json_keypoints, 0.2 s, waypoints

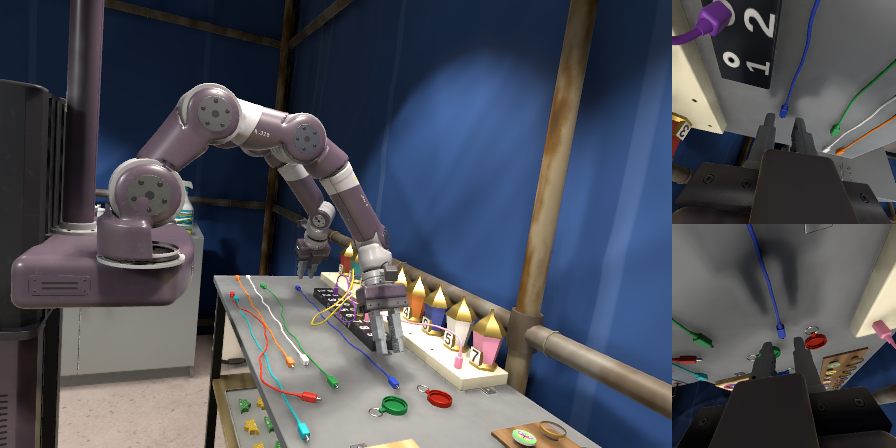R 517 -251 894, 5 -49 -87, 100 -3 7, 25. L 514 265 901, 3 46 -89, -100 -4 -6, 23. Base. Camera 81 -902 1223, 40 91 -12, 91 -39 12
{"right": {"points": [511.2, -192.1, 998.1, 494.1, -250.2, 892.0, 539.4, -251.5, 895.1]}, "left": {"points": [510.2, 209.4, 1007.3, 492.5, 264.0, 899.8, 535.7, 265.6, 902.2]}, "base": [0.0, 0.0, 0.000]}

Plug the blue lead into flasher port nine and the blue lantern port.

{"right": {"points": [506.3, -177.9, 978.5, 490.0, -249.5, 880.9, 535.3, -246.3, 881.5]}, "left": {"points": [508.6, 210.3, 980.0, 490.6, 280.2, 881.7, 533.9, 278.6, 882.2]}, "base": [-0.1, 0.0, 0.000]}
